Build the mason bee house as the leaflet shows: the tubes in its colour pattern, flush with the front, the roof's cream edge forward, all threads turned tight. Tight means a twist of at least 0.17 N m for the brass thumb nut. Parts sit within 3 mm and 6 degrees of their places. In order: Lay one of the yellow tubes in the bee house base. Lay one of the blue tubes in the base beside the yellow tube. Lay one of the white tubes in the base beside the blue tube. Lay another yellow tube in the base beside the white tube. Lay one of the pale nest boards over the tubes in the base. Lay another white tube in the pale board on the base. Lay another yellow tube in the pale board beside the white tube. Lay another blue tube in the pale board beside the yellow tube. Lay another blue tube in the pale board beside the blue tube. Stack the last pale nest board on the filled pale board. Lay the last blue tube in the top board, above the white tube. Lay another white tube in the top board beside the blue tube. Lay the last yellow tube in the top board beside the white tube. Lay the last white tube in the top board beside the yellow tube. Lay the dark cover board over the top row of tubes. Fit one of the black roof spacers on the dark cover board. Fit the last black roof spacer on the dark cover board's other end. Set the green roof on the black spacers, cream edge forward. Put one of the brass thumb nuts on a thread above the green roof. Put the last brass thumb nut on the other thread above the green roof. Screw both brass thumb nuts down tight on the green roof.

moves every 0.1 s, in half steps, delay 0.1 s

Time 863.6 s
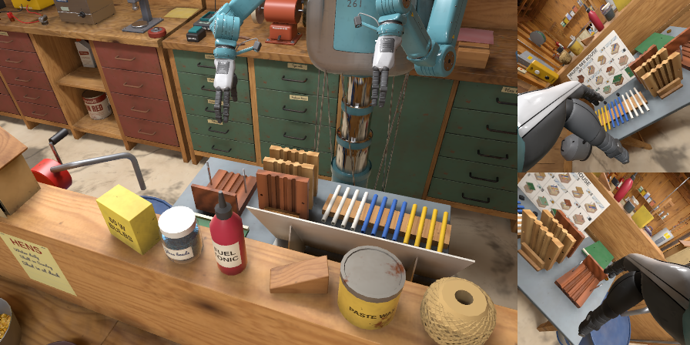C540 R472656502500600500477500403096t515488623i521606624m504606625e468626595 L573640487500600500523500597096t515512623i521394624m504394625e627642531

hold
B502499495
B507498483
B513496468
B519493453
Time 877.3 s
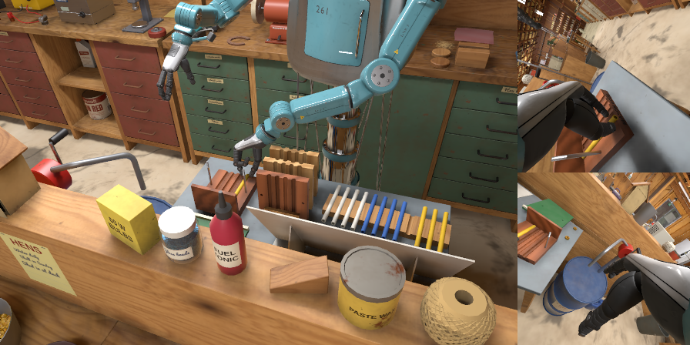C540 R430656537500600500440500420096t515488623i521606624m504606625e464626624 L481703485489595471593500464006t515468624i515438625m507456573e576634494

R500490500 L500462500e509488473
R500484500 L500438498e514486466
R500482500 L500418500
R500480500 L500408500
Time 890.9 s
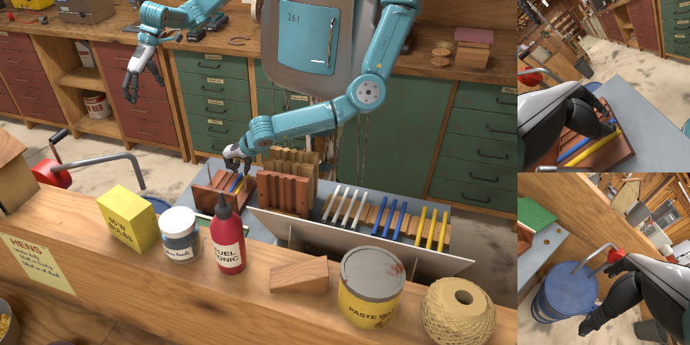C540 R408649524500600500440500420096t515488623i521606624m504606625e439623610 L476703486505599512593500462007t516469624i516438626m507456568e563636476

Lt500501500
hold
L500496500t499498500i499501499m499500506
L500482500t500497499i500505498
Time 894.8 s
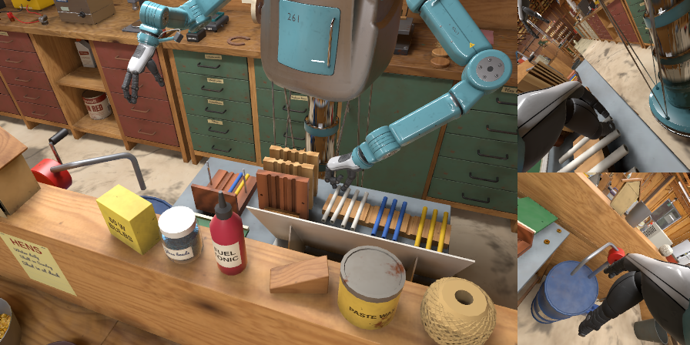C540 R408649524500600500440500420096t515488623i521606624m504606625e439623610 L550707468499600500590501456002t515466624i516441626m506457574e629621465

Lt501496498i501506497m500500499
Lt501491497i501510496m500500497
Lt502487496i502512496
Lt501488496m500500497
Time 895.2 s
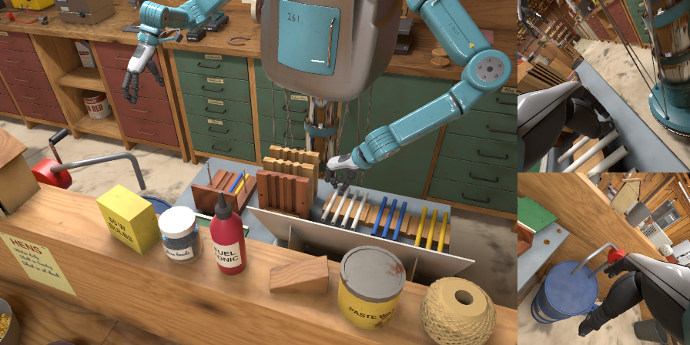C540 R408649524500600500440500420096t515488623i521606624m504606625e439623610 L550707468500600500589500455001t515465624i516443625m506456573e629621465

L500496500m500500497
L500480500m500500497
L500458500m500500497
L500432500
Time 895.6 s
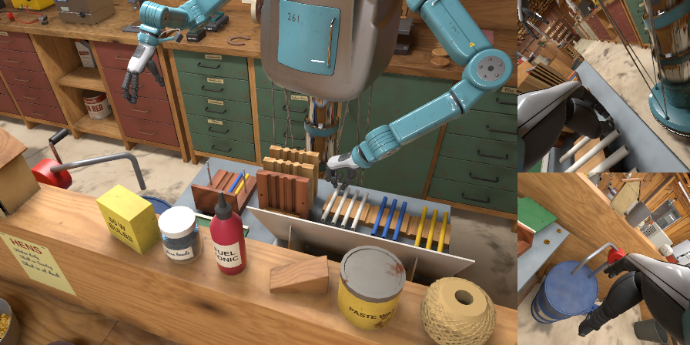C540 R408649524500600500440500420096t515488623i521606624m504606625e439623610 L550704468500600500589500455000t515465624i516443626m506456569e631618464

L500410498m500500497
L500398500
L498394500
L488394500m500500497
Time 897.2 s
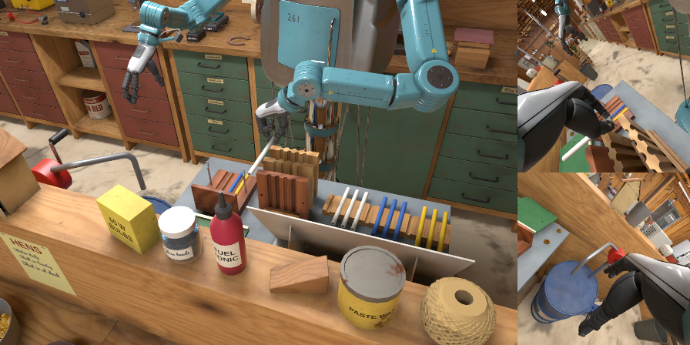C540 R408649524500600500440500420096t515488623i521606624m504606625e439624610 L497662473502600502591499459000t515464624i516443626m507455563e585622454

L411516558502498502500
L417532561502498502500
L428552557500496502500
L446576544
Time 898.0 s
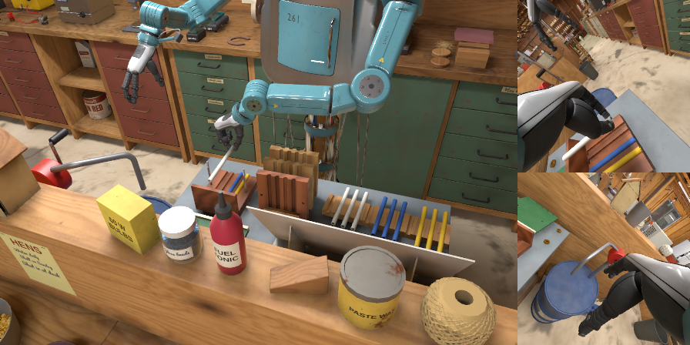C540 R408649524500600500440500420096t515488623i521606624m504606625e439624610 L471687490502600503592500462000t515464624i516443626m507455563e563632470

L502550500
L502524500
L502508498500500500500
hold
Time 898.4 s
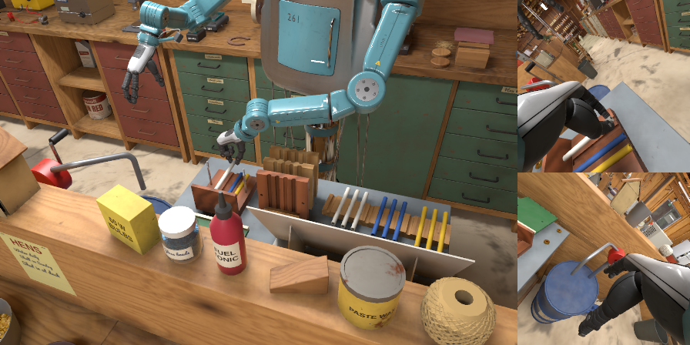C540 R408649524500600500440500420096t515488623i521606624m504606625e439624610 L472695490501600503592500462000t515464624i516443626m507455563e562633473

hold
hold
hold
hold
L496510497500496498500
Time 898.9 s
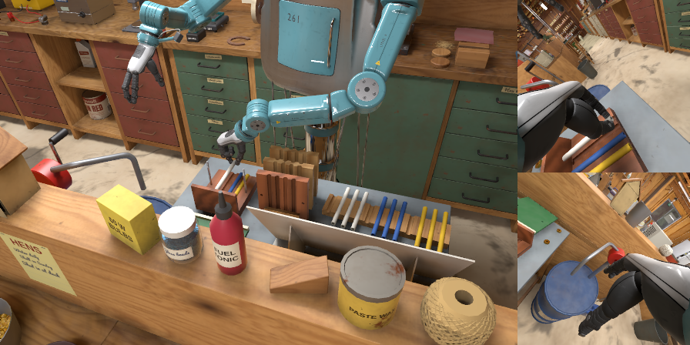C540 R408649524500600500440500420096t515488623i521606624m504606625e439624610 L472696490501600503592500462000t515464624i516443626m507455563e562633473

L495520493502494498500t503489497
L495524493502494498500
L495524495502496498500
L496520497
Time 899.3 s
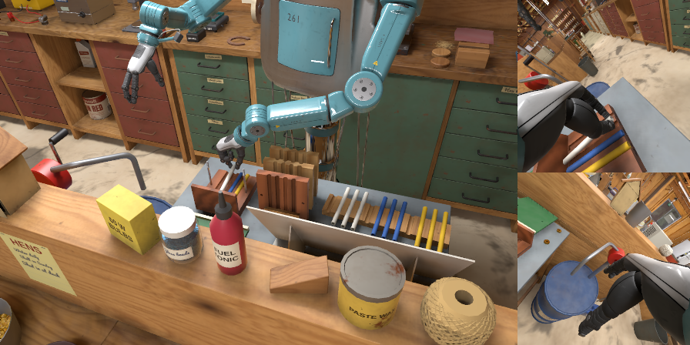C540 R408649524500600500440500420096t515488623i521606624m504606625e439624610 L471700489503600505594499465000t516465624i516443626m507455563e560634475

L498518498500498500500
L500510500
hold
hold
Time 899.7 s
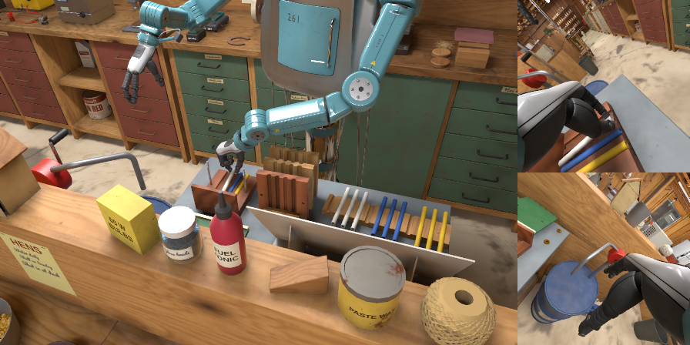C540 R408649524500600500440500420096t515488623i521606624m504606625e439624610 L470703489502600505594499466000t516465624i516443626m507455563e560634476

Lt500492497i501508497
Lt500497499i500503499
Lt500501500i500499500
Lt500501500i500499500
Lt501502500i500498500
Lt501502500i500498500
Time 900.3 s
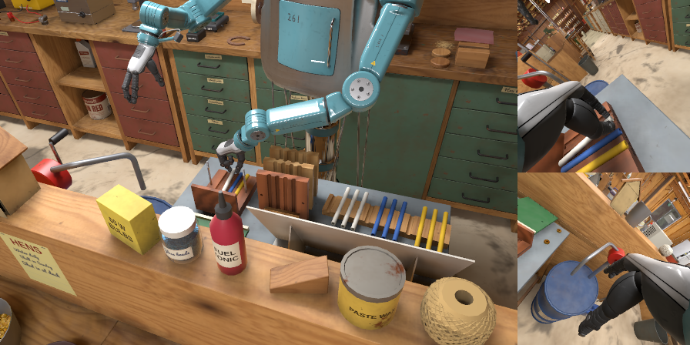C540 R408649524500600500440500420096t515488623i521606624m504606625e439624610 L470703489502600505594499466004t516467624i516441626m507455563e560634476

Lt500503500i499497500
Lt500502500i500497500m500500502
Lt499501500m500501505
Li500499500m500503506
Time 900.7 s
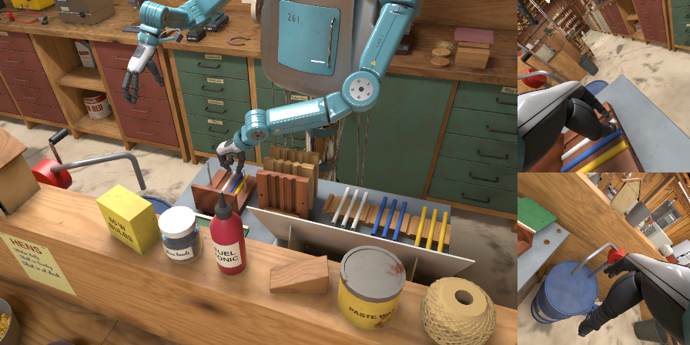C540 R408649524500600500440500420096t515488623i521606624m504606625e439624610 L470703489502600505594499466007t516469624i516438626m507455564e560634476

Lm500501507
hold
Lm500499504
hold
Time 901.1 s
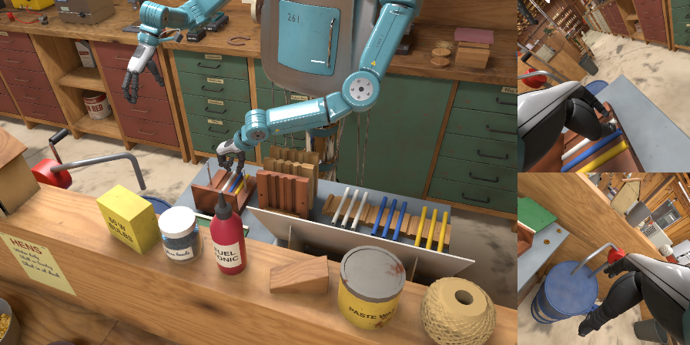C540 R408649524500600500440500420096t515488623i521606624m504606625e439624610 L470703489503600505594499466007t516469624i516438626m507457572e560634476

Lm499500502
L500498500i500501500m499500502
L500482500t500499500
L504466499m500500501
L524450500e534490467
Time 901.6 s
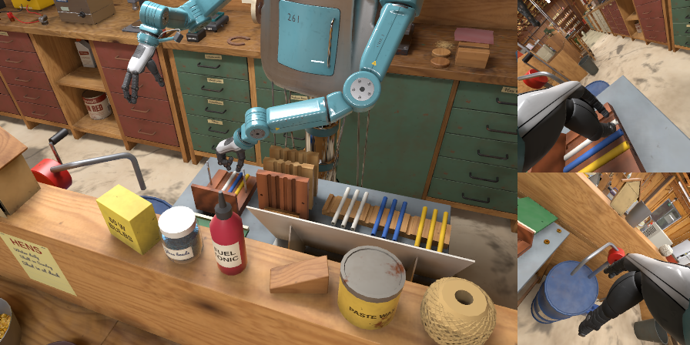C540 R408649524500600500440500420096t515488623i521606624m504606625e439624610 L471699489502600505594499466006t516469624i516439626m506457574e561634474

L551448498
L580468497500502500500
L600494499
L608504500500502500500
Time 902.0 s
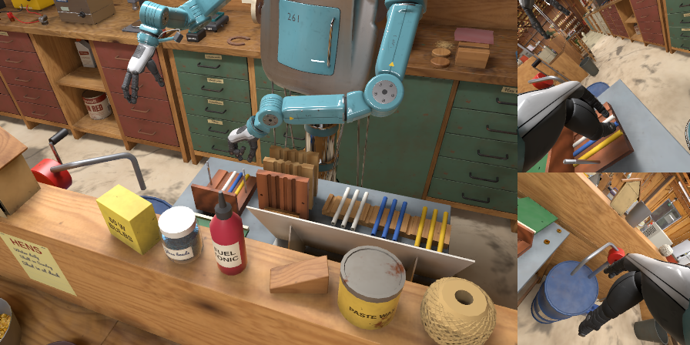C540 R408649524500600500440500420096t515488623i521606624m504606625e440623610 L486692488502600504594500466006t516468624i516439626m506457574e577634466

L608506498500504500500
L608508498
L608508498500502500500
L608506496500502500500
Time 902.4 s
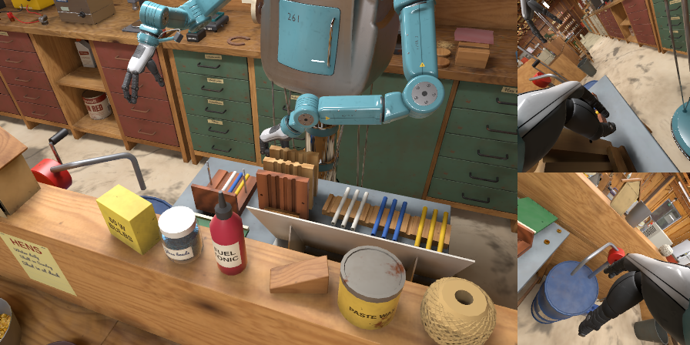C540 R408649524500600500440500420096t515488623i521606624m504606625e440623610 L509693488501600503593500464006t516468624i516439626m506457574e600633464

L607506494
L605506489500502498500
L606506484500504500500
L605508477
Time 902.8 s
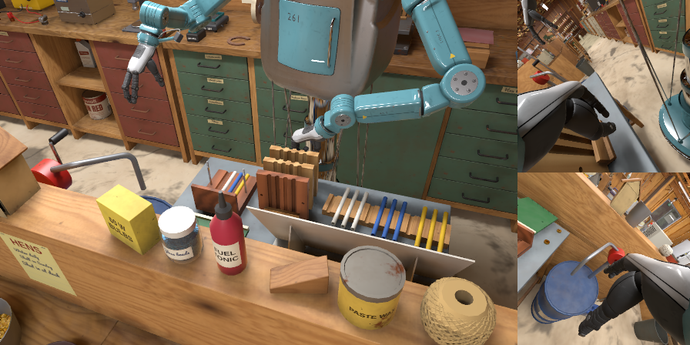C540 R408649524500600500440500420096t515488623i521606624m504606625e440623610 L532694486501600503593500462006t516468624i516439626m506457574e621624463

L604508473500502500500
L603508469498502498500
L599506464498504500500
L597506456
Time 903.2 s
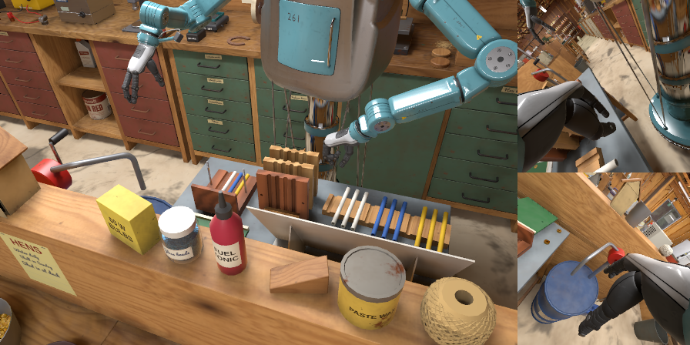C540 R408649524500600500440500420096t515488623i521606624m504606625e440623610 L554695479501600502592500460006t516468624i516439626m506457574e636610463

L596508449500502500500
L593508445
L589508442500504500500
L586506437498504500500
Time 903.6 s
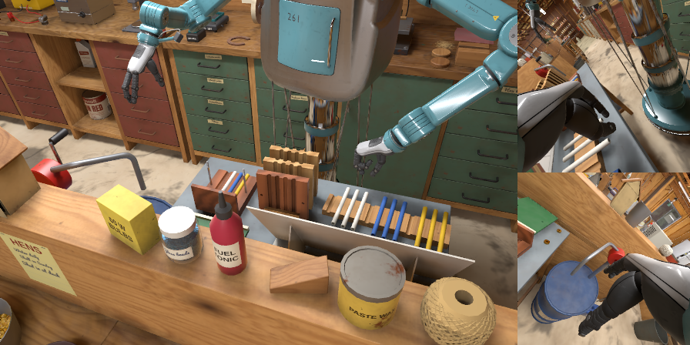C540 R408649524500600500440500420096t515488623i521606624m504606625e440623610 L574697467501600502591500459006t516468624i516439626m506457574e644598464

L584506433
L581508431498502500500
L579508430500504502500
L574506433500504502500
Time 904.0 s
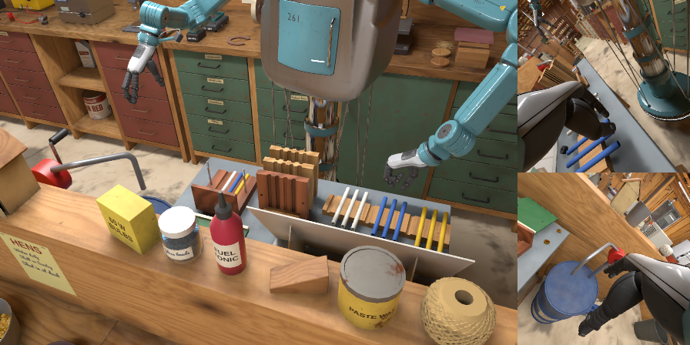C540 R408649524500600500440500420096t515488623i521606624m504606625e440623610 L592699453500600501590500457006t516468624i516439626m506457574e647595466

L567506438
L551504452498502500500
L534504469
L517502485
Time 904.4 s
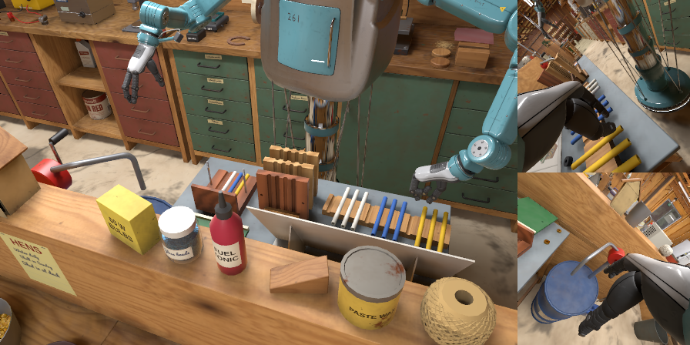C540 R408649524500600500440500420096t515488623i521606624m504606625e439623610 L604699442499600500590501456006t516468624i516439626m506457574e646596466

hold
hold
hold
hold
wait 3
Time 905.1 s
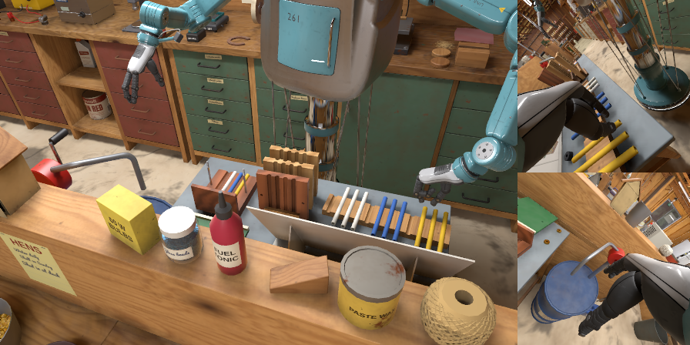C540 R408649524500600500440500420096t515488623i521606624m504606625e439623610 L604700442500600500590500456006t516468624i516439626m506457574e646596466

hold
Le506508511
hold
Le509514518
Le509518518
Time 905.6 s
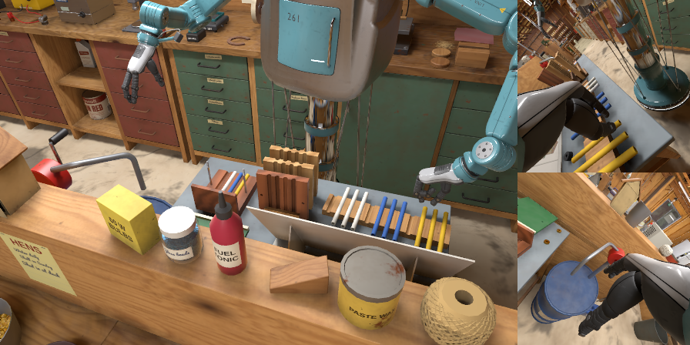C540 R408649524500600500440500420096t515488623i521606624m504606625e440623610 L604699441500600500590500456006t516468624i516439626m506457574e647598468

Le509520520
Le507518517
Le507520519
Le506526523
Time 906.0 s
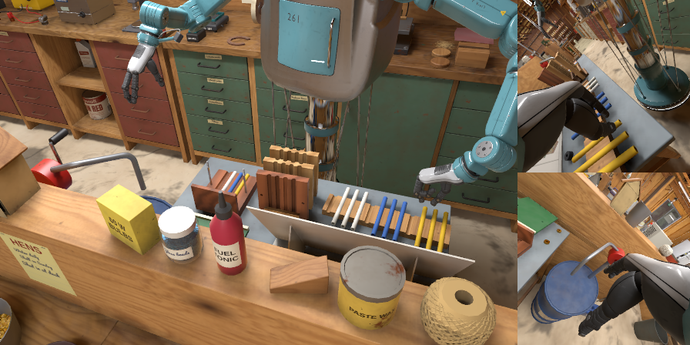C540 R408649524500600500440500420096t515488623i521606624m504606625e439624610 L604700442500600500590500456006t516468624i516439626m506457574e649603472

Le506530527
Le503534529
Le501538533
Le499536530
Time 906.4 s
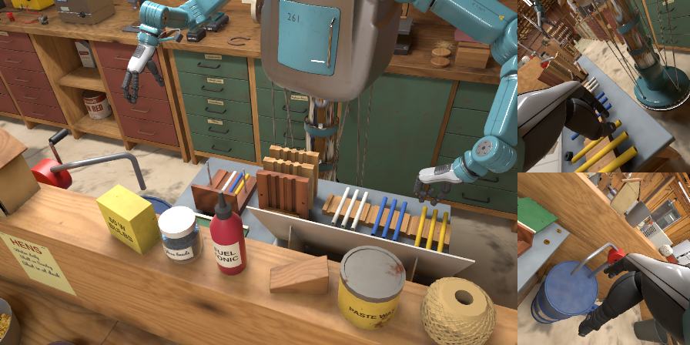C540 R408649524500600500440500420096t515488623i521606624m504606625e439623610 L604699441500600500590500456006t516468624i516439626m506457574e650610478

hold
hold
L500500500
hold
hold
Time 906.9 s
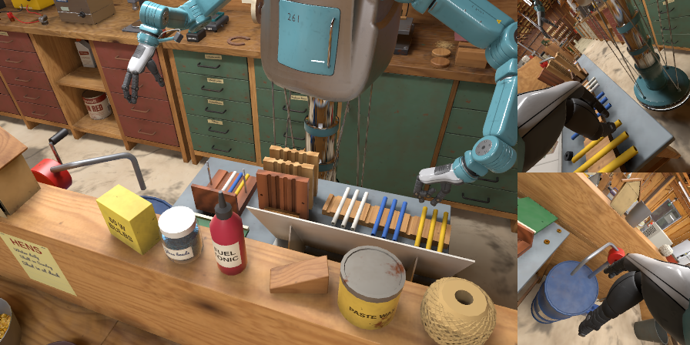C540 R408649524500600500440500420096t515488623i521606624m504606625e439623610 L604699442500600500590500456006t516468624i516439626m506457574e650612480

L500512500
L502524500
L500528500
L500526500
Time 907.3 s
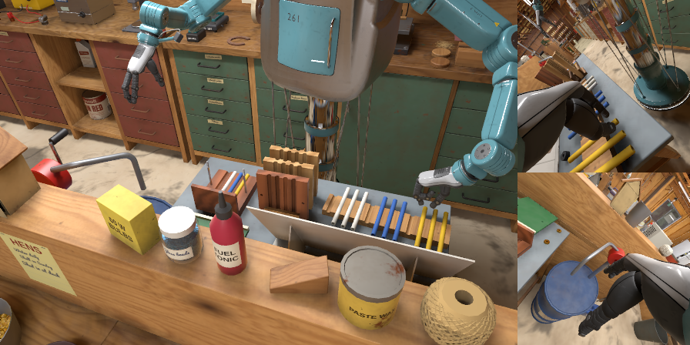C540 R408649524500600500440500420096t515488623i521606624m504606625e439623610 L605703442500600500590500456006t516468624i516439626m506457574e648616481

L500524502
L500520502t499498500i500504500
L500512500t499496500i500506500
L500504500500502500500i501506500
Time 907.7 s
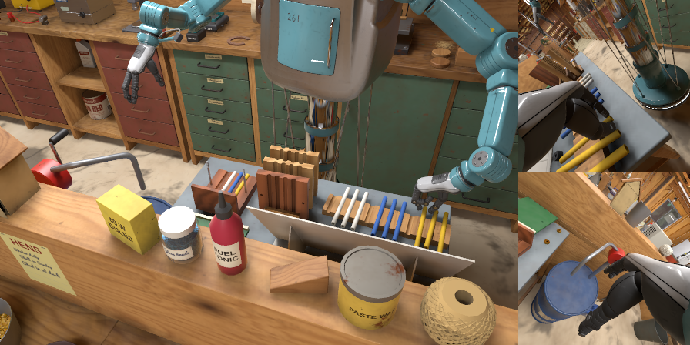C540 R408649524500600500440500420096t515488623i521606624m504606625e439623610 L604708442500600500590500456003t515467624i516441626m506457574e646619481

Lt500496500i501505500
Lt501496499i501505498
Lt501492497i501509496m500500497
Lt501488496i502513495
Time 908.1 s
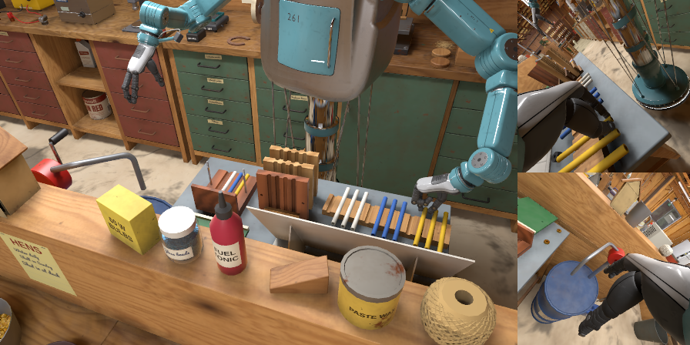C540 R408649524500600500440500420096t515488623i521606624m504606625e439623610 L604708442500600500589500455001t515466625i516444626m506457574e645619481

Li502511496m500500497
Lt501488496i502511496m500500497
Lm500500497e497508506
Lm500500497e496516513
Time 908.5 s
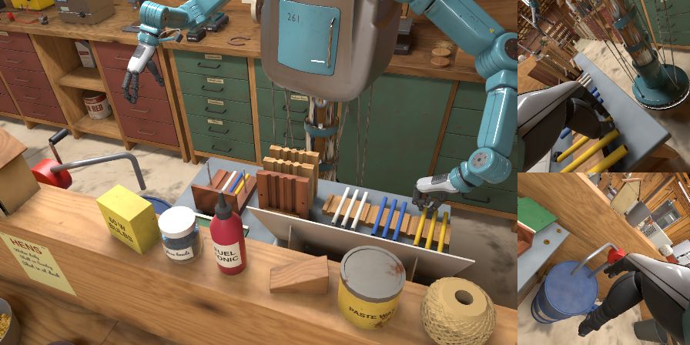C540 R408649524500600500440500420096t515488623i521606624m504606625e439623610 L604708442500600500589500455000t515465624i516444625m506456569e645619481

L500500500e495520517
L500484500m500500497e501510516
L500464500e514490513
L498438502
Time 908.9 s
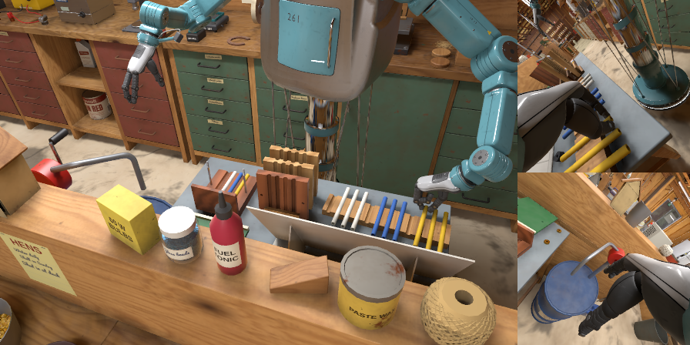C540 R408649524500600500440500420096t515488623i521606624m504606625e439623610 L604704442500600500589500455000t515465624i516444625m506456566e646621484

L491414503m500500497
L478400508
L465398512
L448406520m500499498
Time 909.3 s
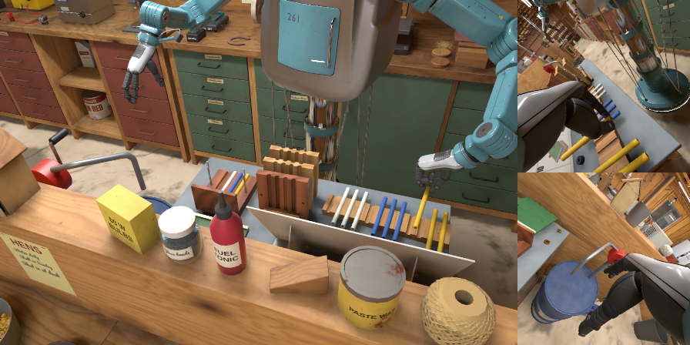C540 R408649524500600500440500420096t515488623i521606624m504606625e439623610 L600684443500600500589500455000t515465624i516444625m506456564e654609485

L433418525502498500500
L418434531
L407448533
L401464536e482480452
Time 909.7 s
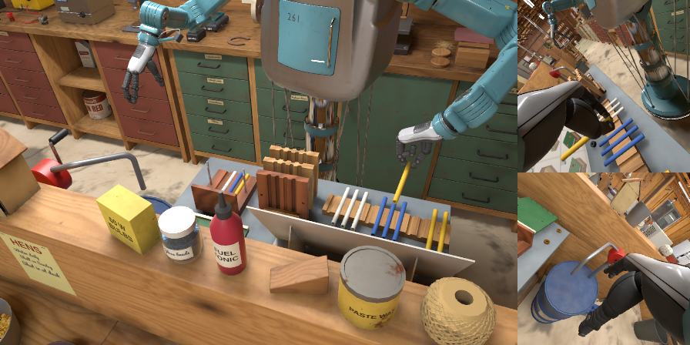C540 R408649524500600500440500420096t515488623i521606624m504606625e439623610 L583669450501600500590499456001t515465624i516444625m506455562e654604481

L396474537502498500500e471490446
L396482537e459522455
L394484537502498502500e448558469
L394486539502498502500e435580477
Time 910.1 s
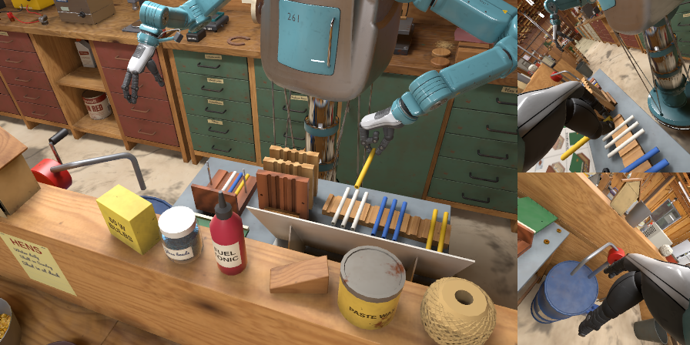C540 R408649524500600500440500420096t515488623i521606624m504606625e439623610 L561664458501600501590499457001t515465624i516444625m506455562e646608472

L392486538
L392484537500498502500
L394484537
L394484539500498500500
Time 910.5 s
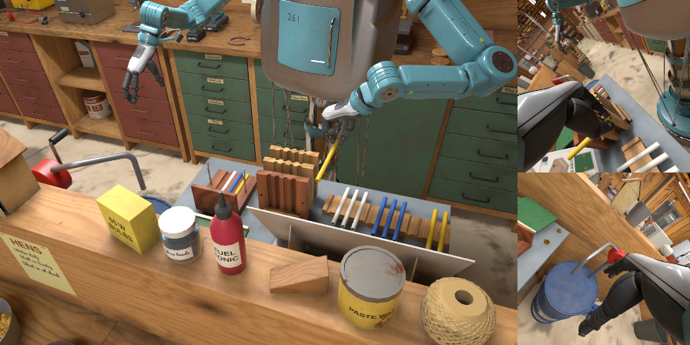C540 R408649524500600500440500420096t515488623i521606624m504606625e439624610 L539661466501600501591500458000t515464623i517445625m506455562e627625467

L394484539
L396484539502498500500t502490497
L396486539
L396486539500498502500
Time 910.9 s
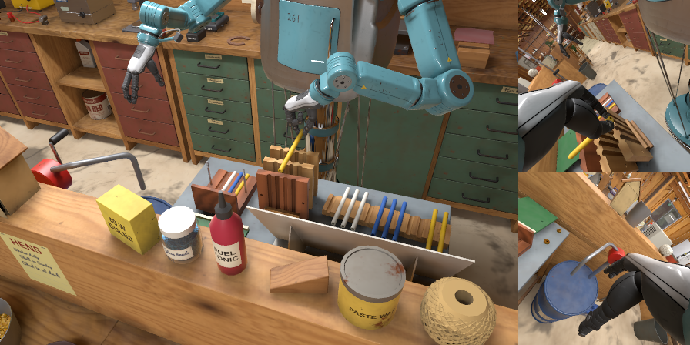C540 R408649524500600500440500420096t515488623i521606624m504606625e439624610 L516658474502600502591499459000t515464623i517445625m506455562e603633465

L396486539
L394490539e392510516
L394500537502498500500
L398516538
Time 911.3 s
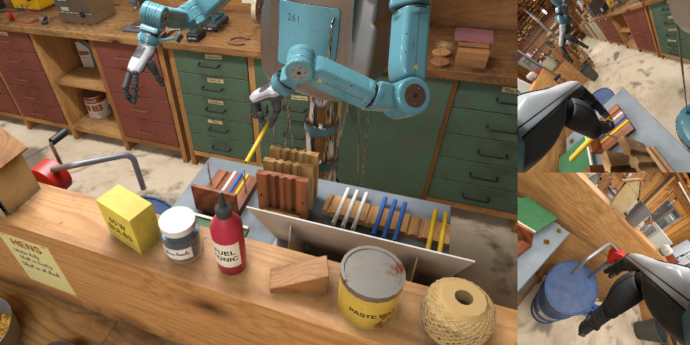C540 R408649524500600500440500420096t515488623i521606624m504606625e439623610 L493656483502600503592499460000t515464623i517445625m506455562e579635467

L401530536500498502500e419494523
L411550532
L422570527500498502500
L439590522
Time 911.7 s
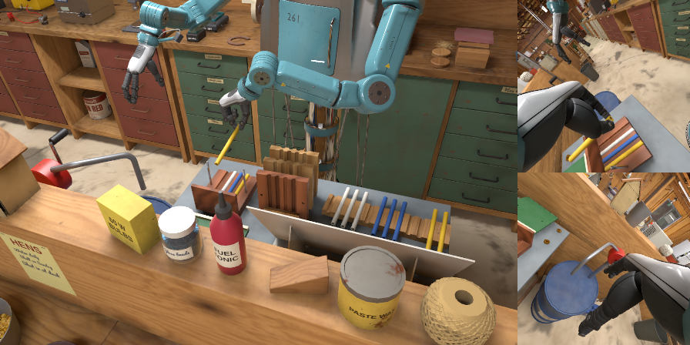C540 R408649524500600500440500420096t515488623i521606624m504606625e439624610 L474666490502600503592499461000t515464623i517445625m506455562e563634474

L457602517
L474606510
L485602504
L496584501
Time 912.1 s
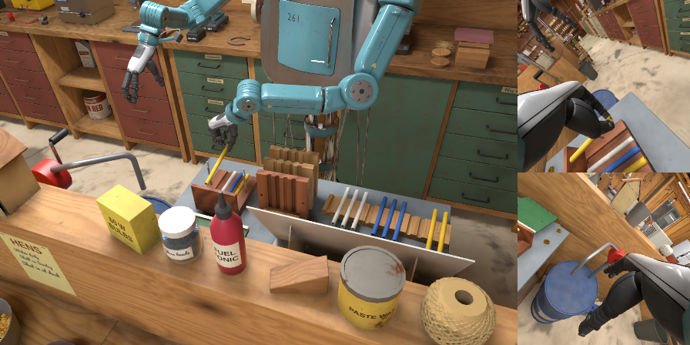C540 R408649524500600500440500420096t515488623i521606624m504606625e439623610 L466688493502600503592499461000t515464623i517445625m506455562e558637481

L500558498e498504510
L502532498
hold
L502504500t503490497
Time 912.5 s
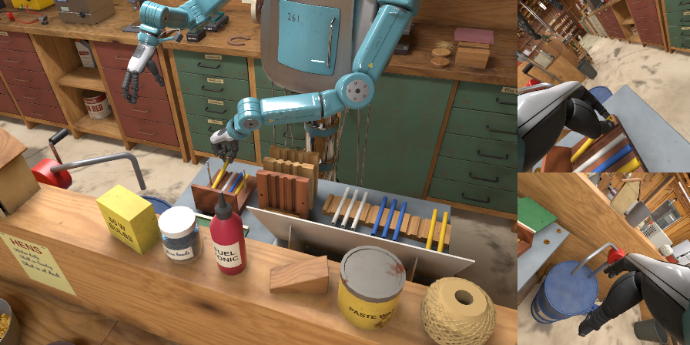C540 R408649524500600500440500420096t515488623i521606624m504606625e439623610 L466696493501600503592500461000t515464623i517445625m506455562e557637483

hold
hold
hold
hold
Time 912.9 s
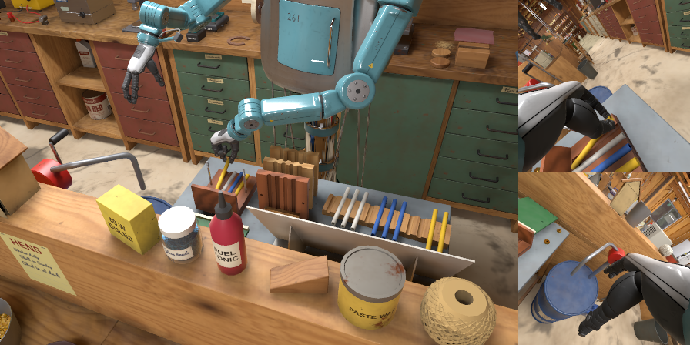C540 R408649524500600500440500420096t515488623i521606624m504606625e439623610 L466696493501600503592500462000t517464624i516445625m506455562e558637483

hold
L498510498493500503500
L495520495489502504500
L495524495489502504500e498498500
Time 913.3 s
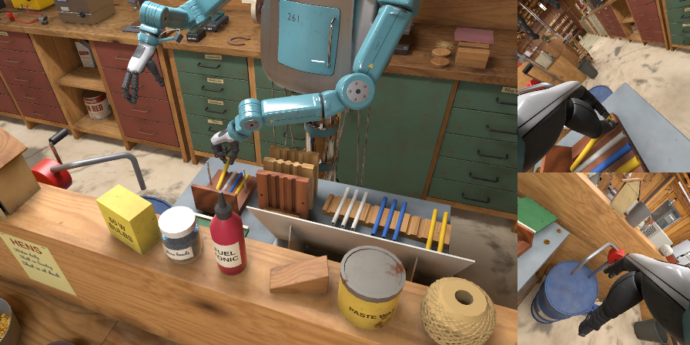C540 R408649524500600500440500420096t515488623i521606624m504606625e439623610 L466698492500600499592500461000t518464624i516445625m506455562e558638484

L497522495491502505500t499489497e499496496
L499522496493502503500e499496496
L500518498e496496497
L500510500e498498498
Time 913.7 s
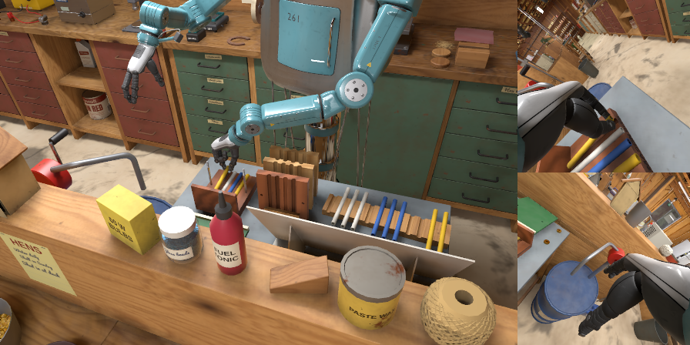C540 R408649524500600500440500420096t515488623i521606624m504606625e439623610 L466703491498600494592500460000t516465624i516445625m506455562e557637483

hold
hold
hold
Lt501494498i501505498
Lt500499500i500501500
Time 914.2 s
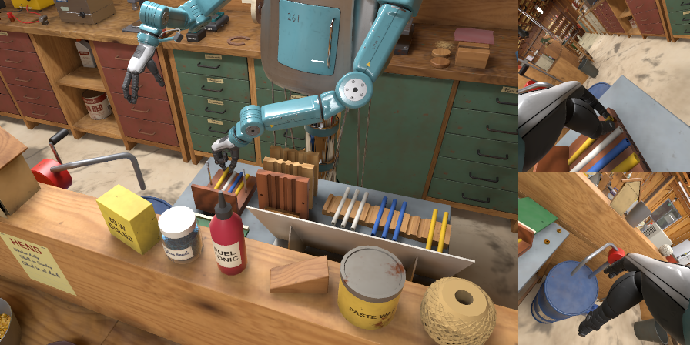C540 R408649524500600500440500420096t515488623i521606624m504606625e439623610 L465703491498600494592500460001t516466625i516444625m506455562e557637483

Lt500501500i500499500
Lt500502500i500498500
Lt500503500i500498500
Lt500503500i499497500
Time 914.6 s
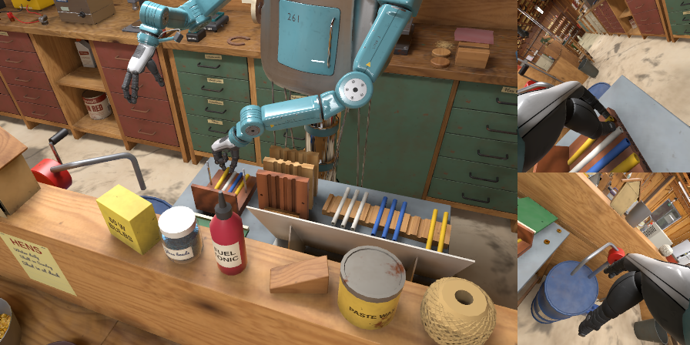C540 R408649524500600500440500420096t515488623i521606624m504606625e439623610 L465703491498600494592500460004t516468625i516442625m506455562e557637483

Lt500503500
Lt500503500
Lt500503500i500499500
Lt500503500
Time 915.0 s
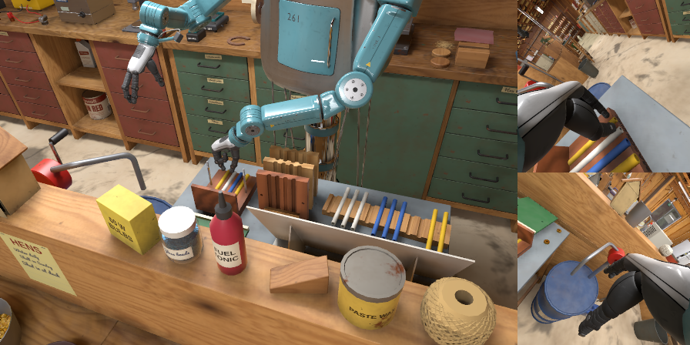C540 R408649524500600500440500420096t515488623i521606624m504606625e439623610 L465703491498600494592500460007t516469624i516440625m506455562e557637483

Lt500503500
Lt500504501
hold
Lt501504501
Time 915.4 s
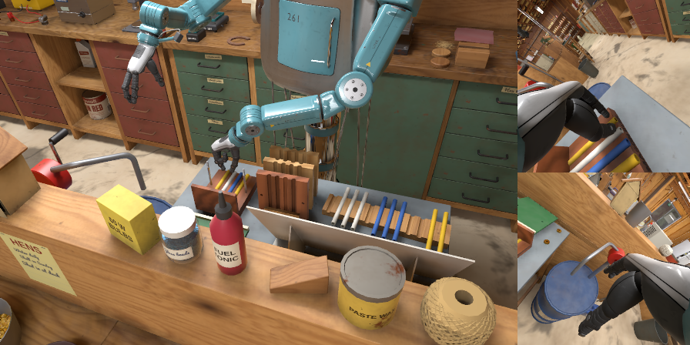C540 R408649524500600500440500420096t515488623i521606624m504606625e439623610 L465703491498600494592500460008t515470624i516440625m506455562e557637483

hold
L500494500
L500482500
L500474500t500501500
